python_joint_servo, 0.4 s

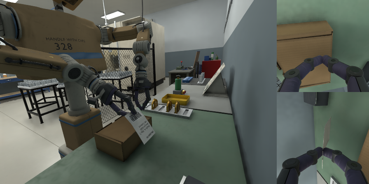R joints 65 22 -102 109 -21 -74 -56, 462 -69 189, 78 17 -60, -61 3 -79, 0, tips 0 -6 146, 0 6 146. L joints 93 17 -125 96 -36 -5 -15, 408 91 141, 14 -31 -94, 99 -1 15, 0, tips 0 5 146, 0 -6 146. Torso joints 678. Base. Camera 716 -403 377, -53 81 -26, 85 53 -8
right.servo_j([1.135, 0.380, -1.777, 1.899, -0.363, -1.295, -0.973])
right.gripper.move(0.000)
right.move_thumb(0.000, -0.006, 0.146)
right.move_index(0.000, 0.006, 0.146)
left.servo_j([1.627, 0.295, -2.179, 1.684, -0.633, -0.090, -0.256])
left.gripper.move(0.000)
left.move_thumb(0.000, 0.005, 0.146)
left.move_index(0.000, -0.006, 0.146)
torso.move(0.678)
base.move(0.000, 0.000, 0.000)

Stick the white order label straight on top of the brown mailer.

right.servo_j([0.792, 0.267, -1.455, 2.015, -0.570, -1.536, -1.095])
right.move_thumb(0.000, 0.005, 0.140)
right.move_index(0.000, -0.008, 0.139)
left.servo_j([1.627, 0.295, -2.179, 1.683, -0.633, -0.090, -0.256])
left.move_thumb(0.000, -0.005, 0.141)
left.move_index(0.000, 0.011, 0.138)
